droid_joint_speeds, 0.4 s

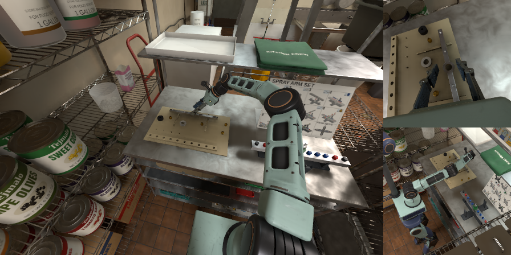R joints 11 74 52 57 -14 53 -76, 676 297 75, 1 62 -78, 100 -1 0, 54. Torso joints 424. Base. Camera -4 154 678, 65 16 -75, 24 -97 0

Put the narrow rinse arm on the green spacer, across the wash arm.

[-0.03, 0.13, -0.02, -0.08, -0.02, -0.03, -0.09, 0.61, 0.000, 0.000, 0.000, 0.000]
